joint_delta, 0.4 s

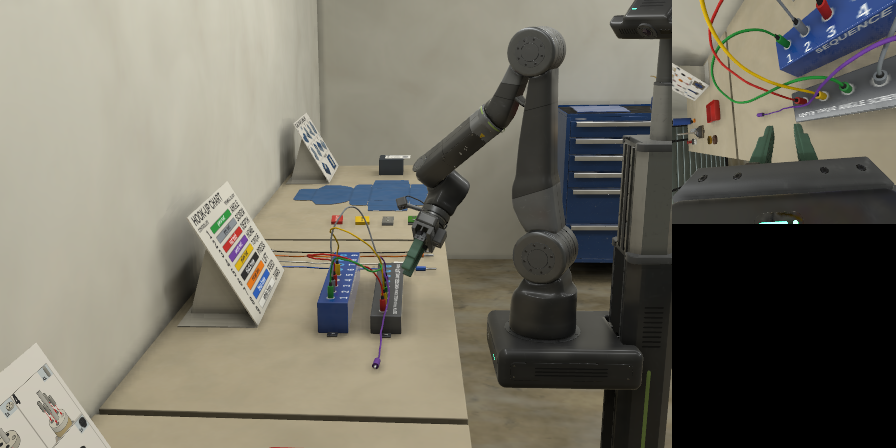R joints 26 12 119 57 54 -49, 361 -18 943, 44 54 -72, -8 -78 -62, 28. Torso joints 406. Base. Camera 369 1689 1487, 9 -96 -25, -100 -8 -2

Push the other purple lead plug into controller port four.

R273537492534428960500 B500500500
